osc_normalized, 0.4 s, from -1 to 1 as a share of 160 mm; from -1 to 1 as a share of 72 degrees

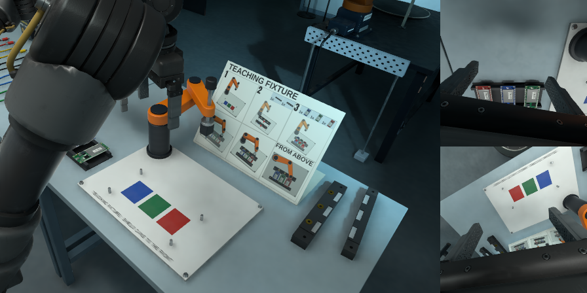R 440 -116 380, 0 0 -100, 0 100 0, 110. L 531 339 124, 0 0 -100, 0 -100 0, 110. Base. Camera 161 -641 758, 51 60 -62, 80 -59 10

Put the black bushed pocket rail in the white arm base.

[0.000, 0.003, -0.001, 0.000, 0.000, 0.000, -1.00, -0.005, 0.008, 0.000, 0.000, 0.000, 0.000, -1.00, 0.273, 0.023, 0.139]
